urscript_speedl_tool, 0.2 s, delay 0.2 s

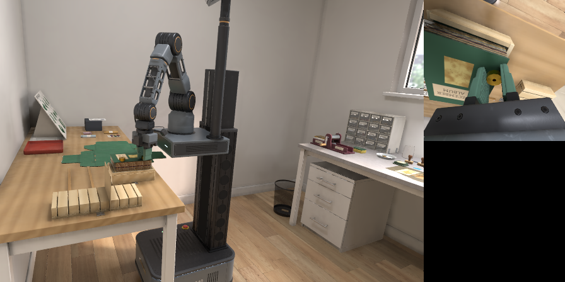R -259 355 1120, 0 100 0, 85 0 -52, 22. Base. Camera 460, 2 23 97, 100 -8 0

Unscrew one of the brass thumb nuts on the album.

speedl(in_tool([0.000, 0.000, 0.000, 0.00, 0.00, 0.00]), a=5)
rq_move(154)
set_base([0.000, 0.000, 0.00])
